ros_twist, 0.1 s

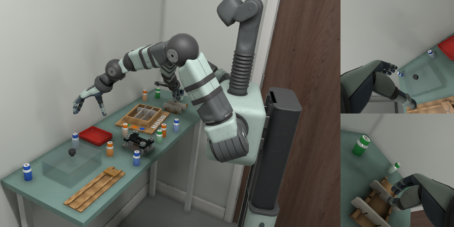R 317 -650 58, -5 -12 -99, -38 -92 13, 14, tips 13 26 104, 20 53 106, 5 53 106, -8 34 55. L 561 29 271, 0 0 -100, -100 0 0, 81, tips 13 10 103, 18 -89 104, 3 -89 105, -11 -90 102. Base. Camera 157 1059 825, 10 -89 -45, -99 -15 8

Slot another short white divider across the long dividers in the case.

right_twist: {linear: {x: -0.009, y: 0.006, z: -0.050}, angular: {x: -0.05, y: 0.07, z: 0.09}}
right_gripper: {position: 0.015}
right_thumb: {thumb_x: 0.000, thumb_y: 0.000, thumb_z: 0.000}
right_index: {index_x: 0.000, index_y: 0.000, index_z: 0.000}
right_middle: {middle_x: 0.000, middle_y: 0.000, middle_z: 0.000}
right_ring: {ring_x: 0.000, ring_y: 0.000, ring_z: 0.000}
left_twist: {linear: {x: 0.000, y: 0.000, z: 0.000}, angular: {x: 0.00, y: 0.00, z: 0.00}}
left_gripper: {position: 0.081}
left_thumb: {thumb_x: 0.000, thumb_y: 0.000, thumb_z: 0.000}
left_index: {index_x: 0.000, index_y: 0.000, index_z: 0.000}
left_middle: {middle_x: 0.000, middle_y: 0.000, middle_z: 0.000}
left_ring: {ring_x: 0.000, ring_y: 0.000, ring_z: 0.000}
cmd_vel: {linear: {x: 0.000, y: 0.000}, angular: {z: 0.00}}
